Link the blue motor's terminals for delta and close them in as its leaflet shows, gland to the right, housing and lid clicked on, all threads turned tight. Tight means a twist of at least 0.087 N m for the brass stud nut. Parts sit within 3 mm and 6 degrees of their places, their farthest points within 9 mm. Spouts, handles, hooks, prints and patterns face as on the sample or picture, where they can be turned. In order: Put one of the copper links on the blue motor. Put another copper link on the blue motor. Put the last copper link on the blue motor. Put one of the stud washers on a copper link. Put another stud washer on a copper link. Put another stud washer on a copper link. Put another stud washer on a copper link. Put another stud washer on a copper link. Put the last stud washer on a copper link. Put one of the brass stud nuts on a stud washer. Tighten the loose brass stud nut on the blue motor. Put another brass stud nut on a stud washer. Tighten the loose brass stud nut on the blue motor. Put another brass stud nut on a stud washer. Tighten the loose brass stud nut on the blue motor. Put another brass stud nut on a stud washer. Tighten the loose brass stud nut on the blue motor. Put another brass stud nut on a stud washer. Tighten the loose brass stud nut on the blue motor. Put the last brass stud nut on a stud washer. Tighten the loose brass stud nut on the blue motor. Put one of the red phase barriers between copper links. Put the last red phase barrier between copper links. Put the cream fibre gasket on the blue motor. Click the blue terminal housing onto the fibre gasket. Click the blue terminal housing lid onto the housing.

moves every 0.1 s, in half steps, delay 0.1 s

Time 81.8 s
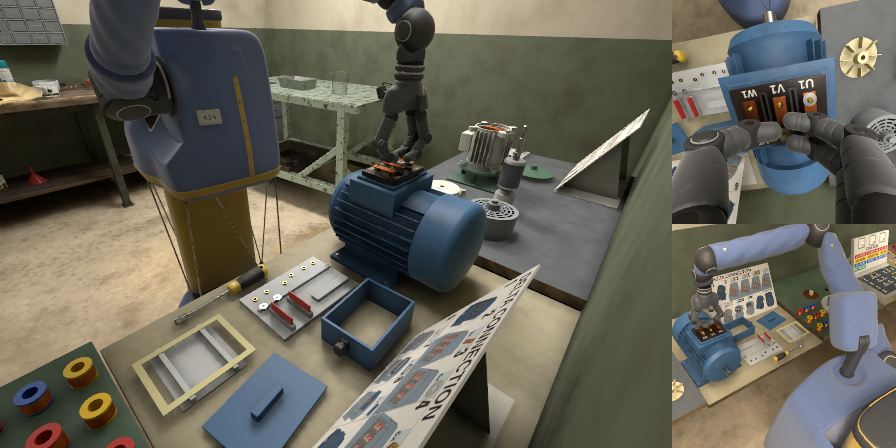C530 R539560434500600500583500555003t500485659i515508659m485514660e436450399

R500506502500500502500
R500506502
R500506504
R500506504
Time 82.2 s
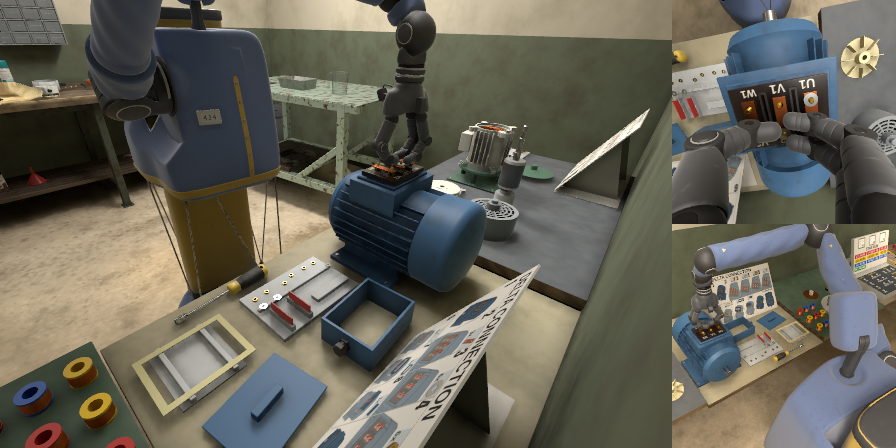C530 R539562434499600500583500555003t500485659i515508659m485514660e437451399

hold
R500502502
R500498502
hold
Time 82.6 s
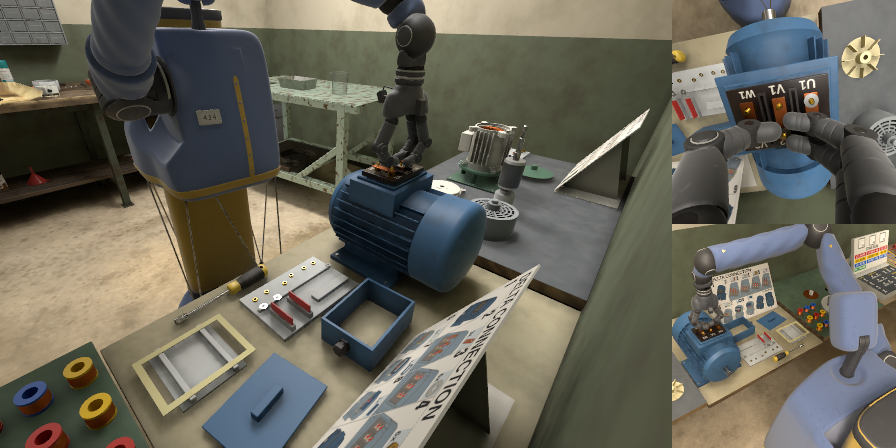C530 R539563434500600500583500555003t500485658i515508659m485514660e438452399

hold
hold
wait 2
Rt500501500m500498499
Rt500500499m500499500
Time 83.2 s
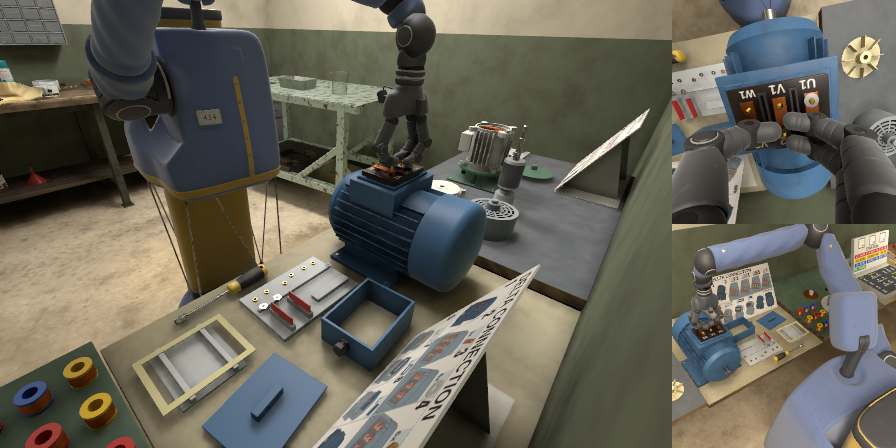C530 R539563434499600500583500555003t500485659i515508659m485514660e437452399

Rt500498500i500502500m500502500
Rt500497500i500503500m500503500
Rt500496500i500505500m500505500
Rt500495500i500509501
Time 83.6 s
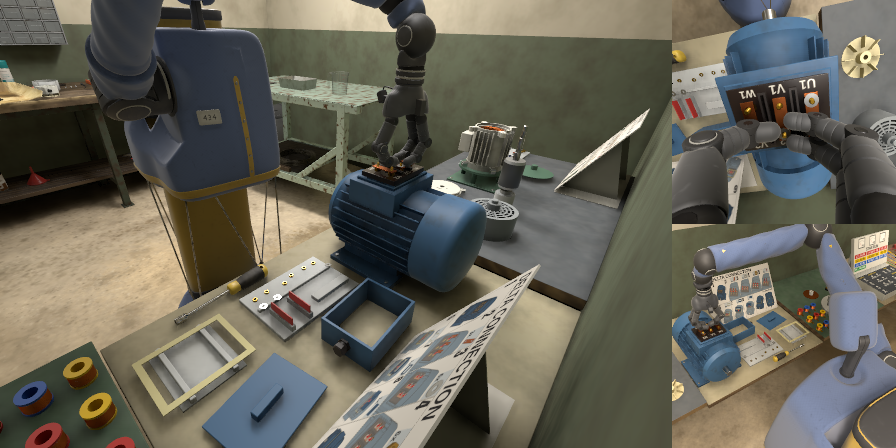C530 R539563434499600500583500555006t500484659i515509659m485515660e437452399

Rm500503500
Rt500498500i500506501
hold
hold
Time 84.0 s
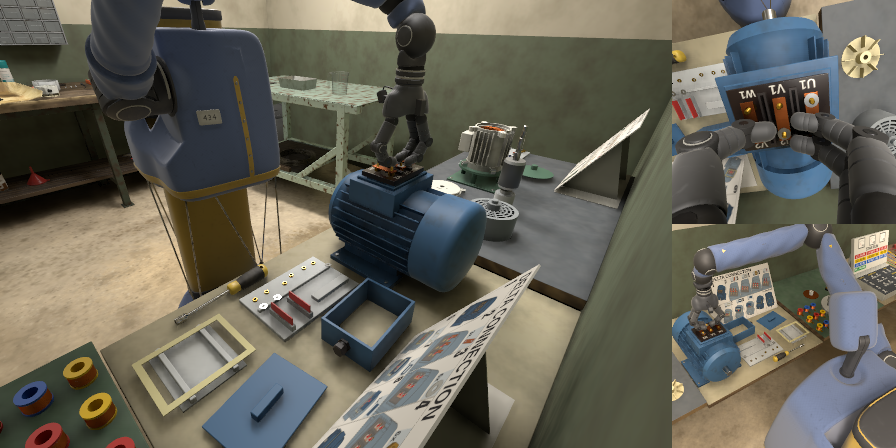C530 R539563434499600500583500555016t500479658i515518659m485519660e437452399

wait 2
R500490504
R500482502
R494468498
R486460492t500502500
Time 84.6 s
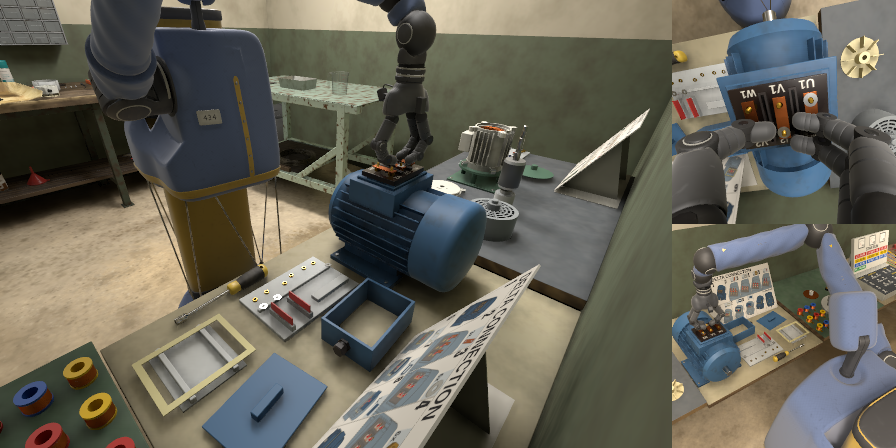C530 R539561434499600500583500555017t500479659i515519660m485519660e437451399

R468460480500496500500t500504499i500499499m500498499
R449468465500490500500t500501500i500501500m500500501
R431480451500484500500t500502500i500499500m500499500e429482465
R419492441500480500500t500502499i500498500m500498499e419484459
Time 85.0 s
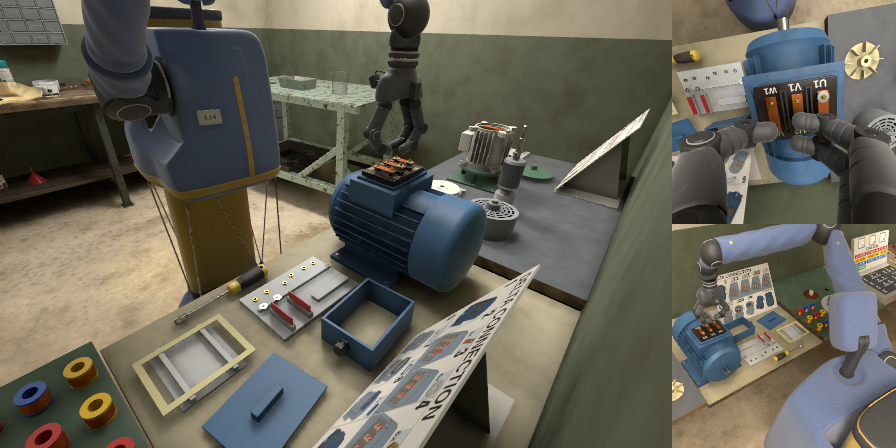C530 R533554429500600500581500558014t500482658i515518659m485518660e429447396

R413504439500478502500e419492455
R413510439498478502500t500499500i500500501m500499500e421498455
R415520441498478502500t500498501e423504455
R417526441500478502500e423510457
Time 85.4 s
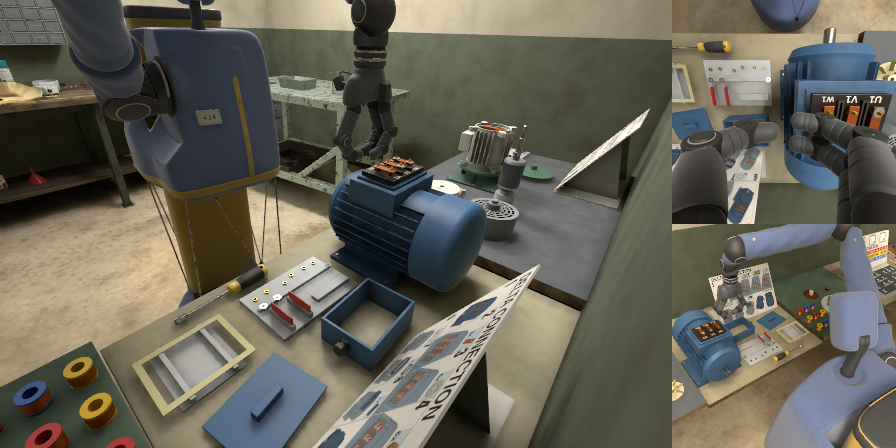C530 R514554416500600499571500570011t500483657i515517659m485517659e410444387

R419532443500478502500e425514459
R419536443498478500500e427518459
R421542445498478500500e431520461
R423548447498478502500e435524463
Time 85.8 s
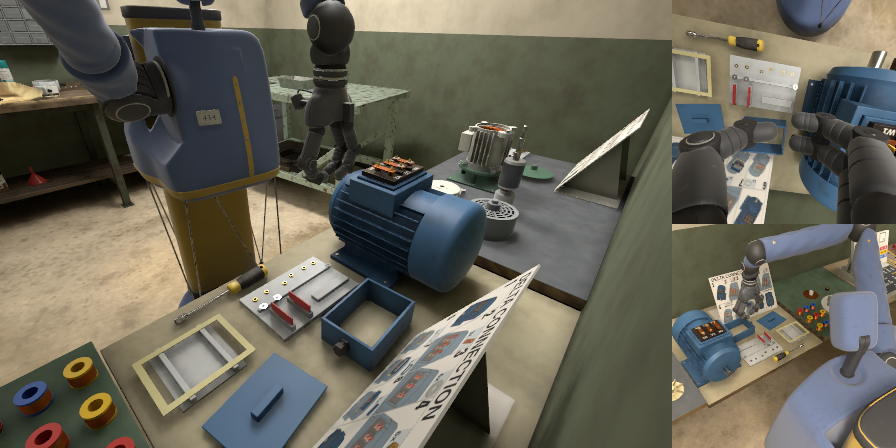C530 R497561403500600499558501581014t500481658i515518660m485517660e393446378

R427556449500478502500e441532463
R431560453500478502500e445534465
R435568455498478502500e451538465
R439574459498478500500e457542465
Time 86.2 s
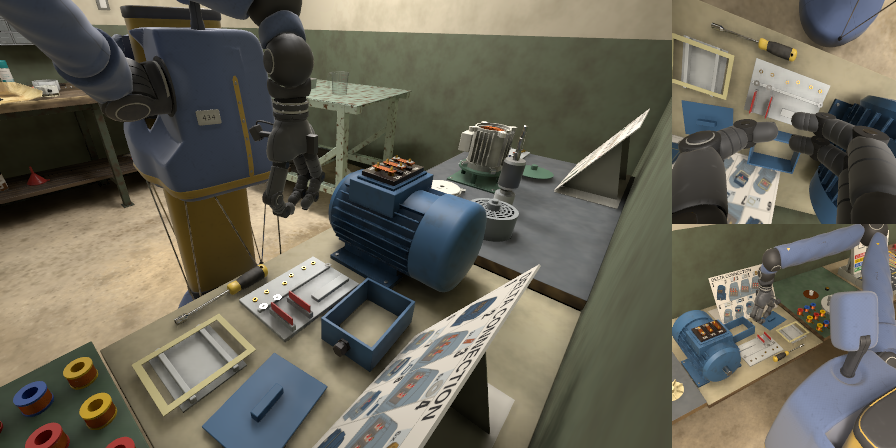C530 R481573391500600499544501590014t500481658i515518660m485517660e379452371

R445582463498478500500e465546465
R452586469498478500500e476548468
R462592475498478502500e488554468
R470592480498478502500e495560466
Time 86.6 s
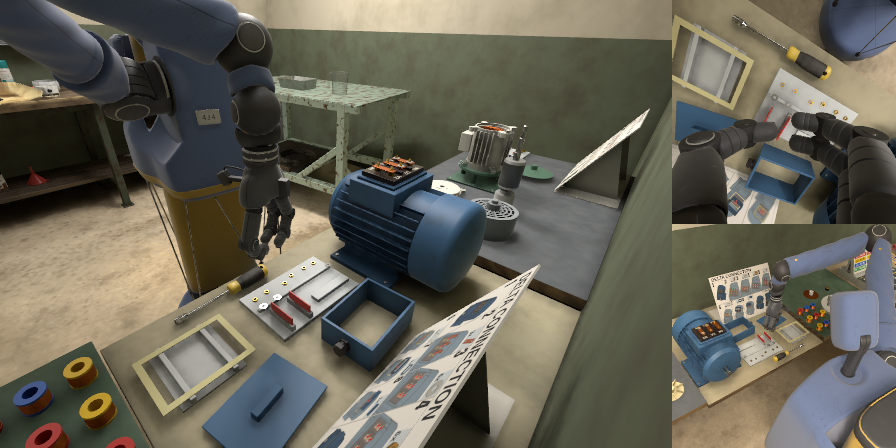C530 R468594382500600498526502596014t500481658i515518660m485517660e371464362

R478588488500482500500e493578458
R486576494500488500500e495578460
R492562498498494500500e504562472
R498546502e500554476
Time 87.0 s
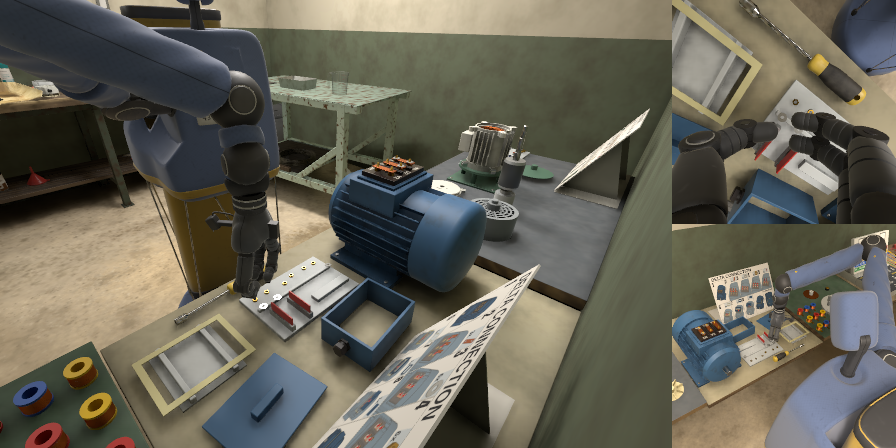C530 R464611379499600498515502599014t500481658i515518660m485517660e371476356

R500528504e494550478
R500516502e494540484
R500506502
hold
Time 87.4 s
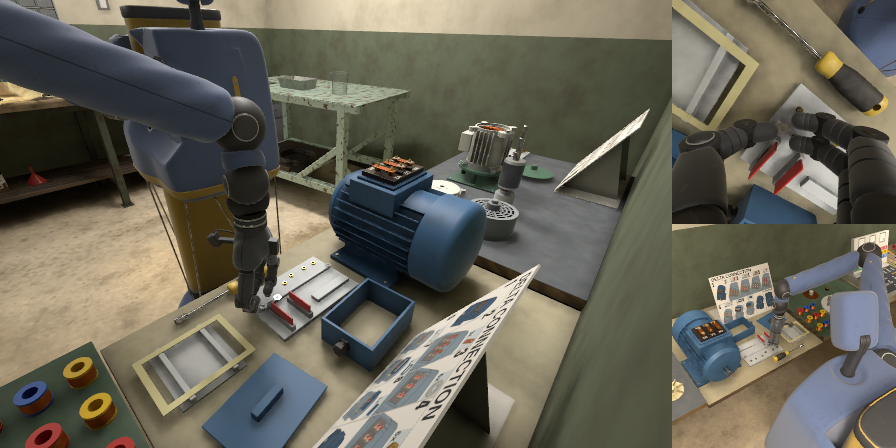C530 R463619378499600497514503599014t500481658i515518660m485517660e371485352

hold
R500498502
Rt500498500i500501500m500502500
R502502500500498500500
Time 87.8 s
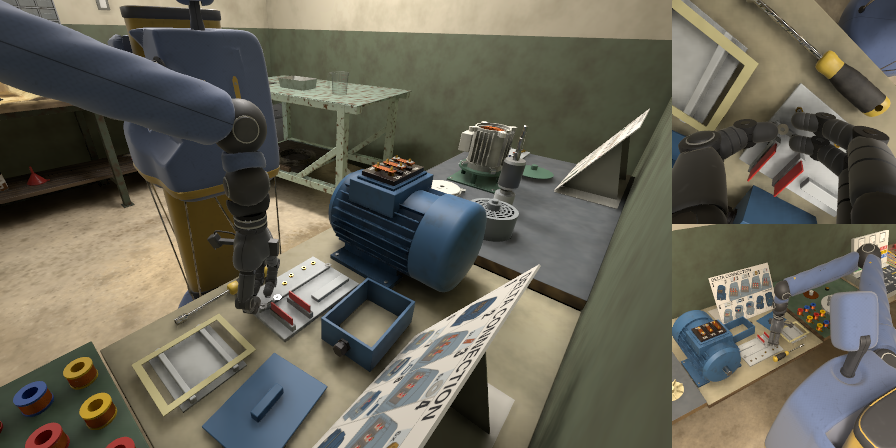C530 R463619378499600497514503599014t500481658i515518660m485517660e371486352

R504504498500496500500
R502508500
R500510502
R500508502
